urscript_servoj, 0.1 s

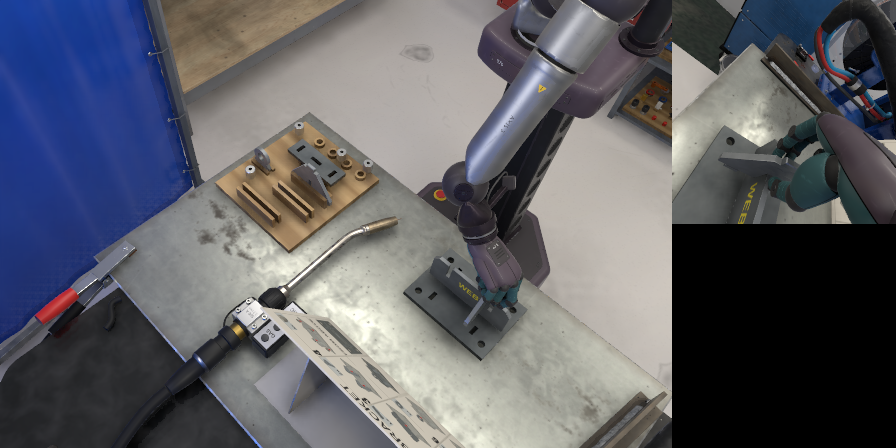R joints -32 57 -20 98 -88 -49 37, 505 248 110, 8 4 -100, 8 100 5, 19, tips 15 29 124, 24 64 126, 7 64 126, -10 41 65, -22 39 59. Torso joints 805. Base. Camera 1091 375 1072, -42 -37 -83, -70 71 3
servoj([-0.5530, 0.9938, -0.3568, 1.7021, -1.5304, -0.8542, 0.6498])
rq_move(204)
set_thumb([0.015, 0.029, 0.124])
set_index([0.024, 0.064, 0.126])
set_middle([0.007, 0.064, 0.126])
set_ring([-0.010, 0.041, 0.065])
set_little([-0.022, 0.039, 0.059])
set_torso([0.805])
set_base([0.000, 0.000, 0.0000])

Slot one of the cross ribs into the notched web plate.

servoj([-0.5902, 0.9366, -0.3523, 1.7867, -1.4255, -0.7738, 0.4666])
rq_move(203)
set_thumb([0.015, 0.030, 0.125])
set_index([0.024, 0.063, 0.126])
set_ring([-0.010, 0.040, 0.066])
